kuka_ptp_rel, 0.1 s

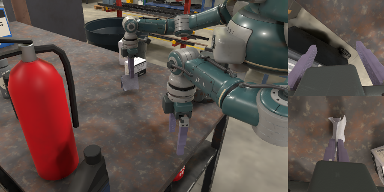R joints 51 42 -37 62 54 -97 -10, 402 -353 970, 0 0 -100, 24 -97 0, 5. L joints 71 39 -78 110 76 -94 69, 317 135 1011, 0 0 -100, 0 -100 0, 80. Torso joints 668. Camera 467 591 1440, -11 -84 -53, -99 13 1

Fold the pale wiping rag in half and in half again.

R: PTP_REL {A1 -0.91, A2 -0.15, A3 -0.08, A4 1.13, A5 -0.27, A6 0.42, A7 1.04}
R: GRIP(5.8)
